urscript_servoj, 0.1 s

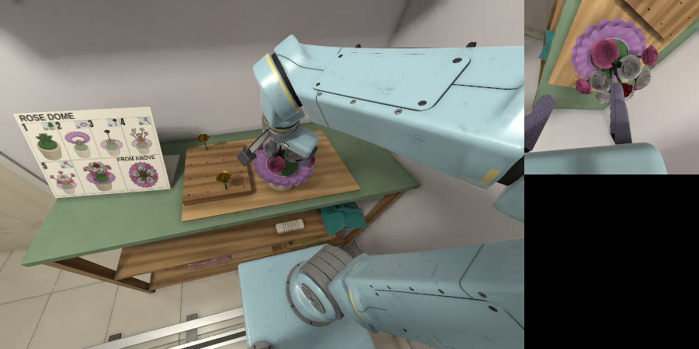R joints -25 -21 -2 124 -33 70 51, 329 67 1078, 36 -6 -93, 64 74 20, 72. Torso joints 387. Camera 14 168 1369, 62 -13 -77, -21 -98 0
servoj([-0.4311, -0.3677, -0.0351, 2.1614, -0.5799, 1.2213, 0.8979])
rq_move(1)
set_torso([0.387])

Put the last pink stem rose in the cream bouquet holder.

servoj([-0.4330, -0.3934, -0.0379, 2.1505, -0.5719, 1.2471, 0.8829])
